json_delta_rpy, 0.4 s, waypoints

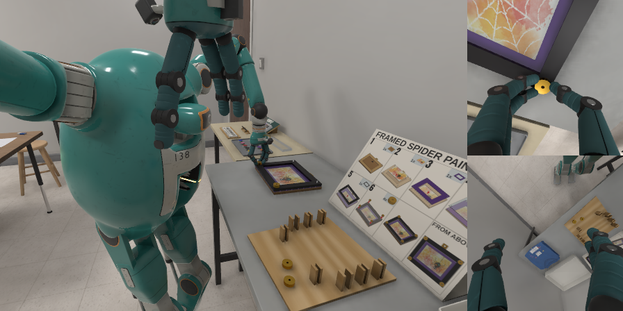R 370 -286 1195, 0 0 -100, 0 100 0, 126, tips 0 -75 146, 12 74 147, -12 74 147. L 169 491 802, 1 1 -100, -51 -86 -1, 15, tips 0 15 144, 12 -17 146, -12 -17 146. Base. Camera 529 -545 1264, -39 84 -37, 91 42 -1

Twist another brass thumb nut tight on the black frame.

{"right": {"position": {"x": -0.1, "y": 0.0, "z": 0.1}, "index": {"index_x": 0.0, "index_y": -0.1, "index_z": 0.0}, "middle": {"middle_x": 0.0, "middle_y": -0.1, "middle_z": 0.0}}, "left": {"position": {"x": -1.0, "y": 0.0, "z": -0.1}, "rotation": {"roll": 0.0, "pitch": 0.0, "yaw": -10.2}, "grip": 0.00, "thumb": {"thumb_x": 0.0, "thumb_y": -20.1, "thumb_z": -9.9}, "index": {"index_x": 0.0, "index_y": 18.9, "index_z": -7.8}, "middle": {"middle_x": 0.0, "middle_y": 15.3, "middle_z": -5.9}}, "base": {"forward": -0.2, "left": -0.1, "turn_left": 0.0}}
